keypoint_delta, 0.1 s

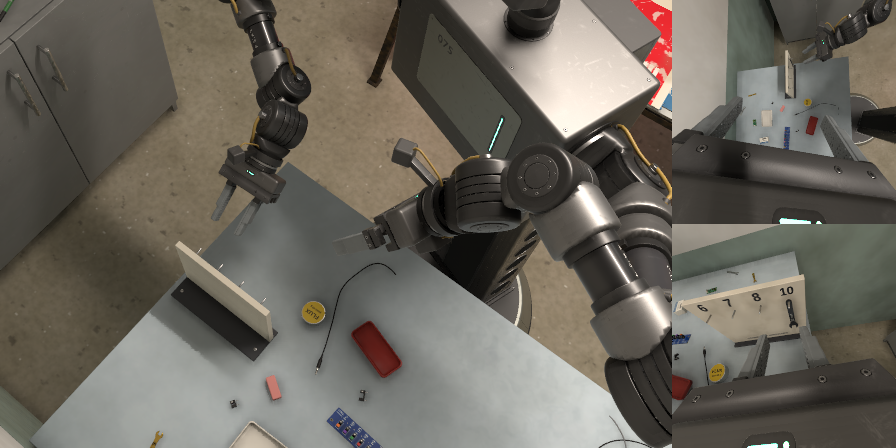R -155 1407 629, -47 55 -69, -82 0 57, 43. L 82 1000 440, -56 82 16, 72 37 59, 110. Camera 2363, 3 91 41, 100 -3 0

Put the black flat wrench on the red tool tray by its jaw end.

R491551492485493502495492501 L499500500
